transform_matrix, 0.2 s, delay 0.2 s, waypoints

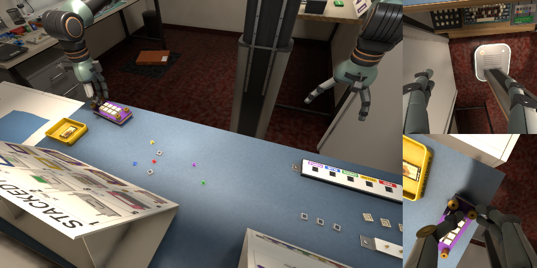R 367 -469 46, 0 0 -100, -90 -43 0, 21, tips 0 -19 145, 12 19 147, -12 19 146. L 173 263 62, -1 -1 -100, -13 -99 1, 126, tips 0 75 145, 12 -74 147, -12 -74 147. Base. Camera 749 74 471, -61 -27 -75, -37 93 -3
right matrix: 0.435 -0.900 0.003 0.367 -0.900 -0.435 0.003 -0.469 -0.002 -0.004 -1.000 0.046; gripper: 0.021; thumb: 0.000 -0.019 0.145; index: 0.012 0.019 0.147; middle: -0.012 0.019 0.146
left matrix: 0.991 -0.131 -0.007 0.173 -0.131 -0.991 -0.006 0.263 -0.006 0.007 -1.000 0.062; gripper: 0.126; thumb: 0.000 0.075 0.145; index: 0.012 -0.074 0.147; middle: -0.012 -0.074 0.147
base: 0.000 0.000 0.000

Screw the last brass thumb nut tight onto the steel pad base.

right matrix: 0.556 -0.831 0.001 0.364 -0.831 -0.556 0.003 -0.469 -0.002 -0.003 -1.000 0.070; gripper: 0.020; thumb: 0.000 -0.019 0.146; index: 0.012 0.018 0.147; middle: -0.012 0.018 0.146
base: 0.000 0.001 0.000
